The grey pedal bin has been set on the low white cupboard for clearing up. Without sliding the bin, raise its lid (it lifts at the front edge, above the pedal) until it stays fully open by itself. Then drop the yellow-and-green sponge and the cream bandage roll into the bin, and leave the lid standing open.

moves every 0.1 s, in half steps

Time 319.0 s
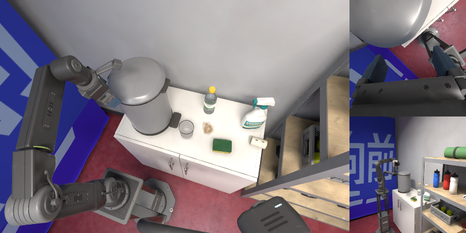C563 R431636345516596522562507422094

R500500500500500500460
R507502498504500498460
R521504494511500493460
R536506491517500486500
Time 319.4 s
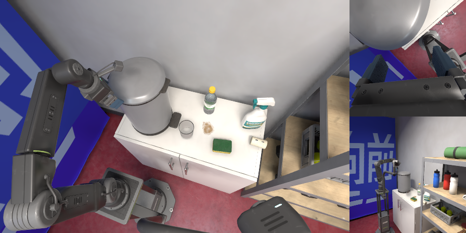C563 R434636345520594527563509423089

R549508489524498481500
R557512485527496478460
R561514484526498475460
R564514483525498471460
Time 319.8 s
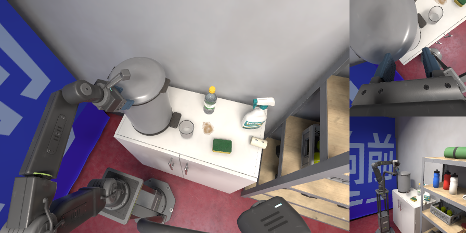C563 R444639342532585542566512425057

R570516486523498470460
R570518488520496470460
R565518492519494469461
R558518497517490467500
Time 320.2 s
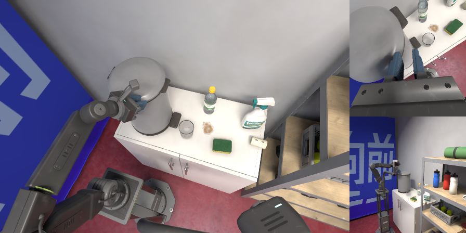C563 R459642339548568555570508429021

R551522499513486469500
R547524500510480469500
R544526503507478470500
R537528505504476474500
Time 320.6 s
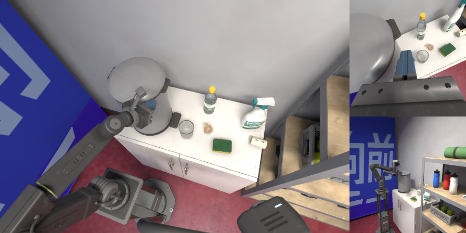C563 R470648340553550569581495442000

R530530507501472483500
R530522507503476484500
R529508506504482485500
R515512504501484493500
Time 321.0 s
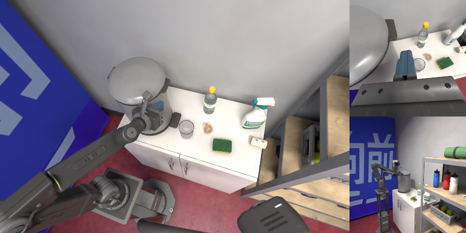C563 R476652341547544577588487454000

R506520505497484500500
R506520505497484500500
R512518508500480500500
R517522511502472501500
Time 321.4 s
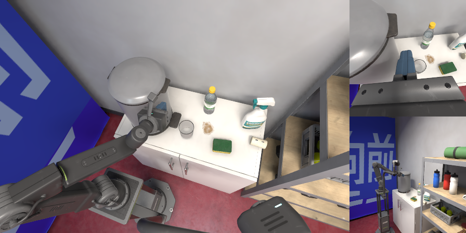C563 R478656342536544582593486466000

R517526514502466504500
R514524517502464504500
R513522519502464507500
R510520519504464511500
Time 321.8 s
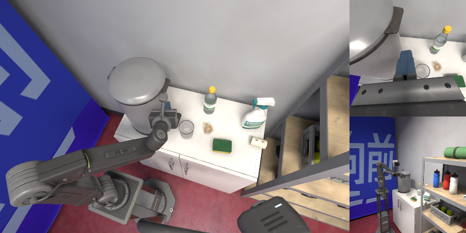C563 R481662346509544589599491495000

R510520519504464511500
R509516521505464510500
R509514523505466510500
R508512525505466510500
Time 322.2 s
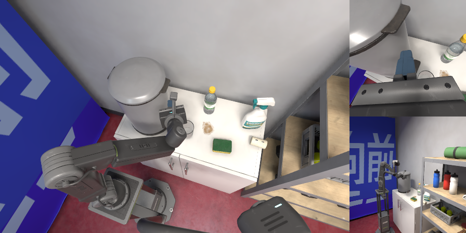C563 R483665351482541590598498521000

R506510524505470507500
R506506521505478504500
R503504515503488503500
R502502507502494501500
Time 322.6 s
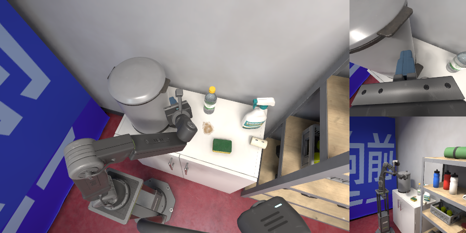C563 R484667355468538587594500534000

hold
hold
hold
R492500519
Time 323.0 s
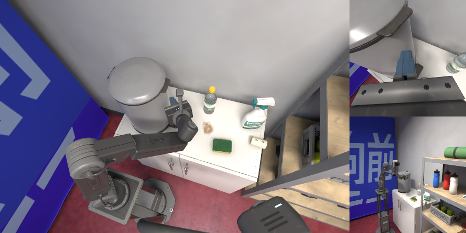C563 R484667355468538587594500535000

R485500540
R483498548500498500500
R483496545
R490480531
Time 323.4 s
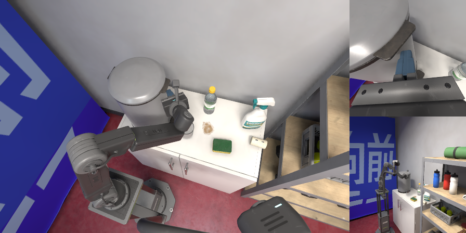C563 R481666364467538586593500536000

R494464513
R497452503
R495444503
R488430505
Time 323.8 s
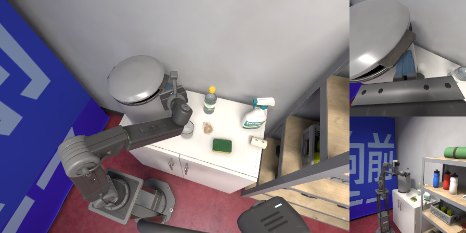C563 R480657366467538587593500536000

R481416507
R471408510
R464406512
R459406515
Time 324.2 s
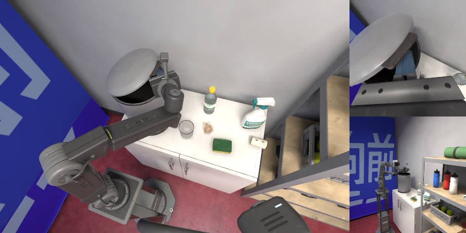C563 R473635368467538586593500536000

R455408517
R446412517
R439416519
R431424523
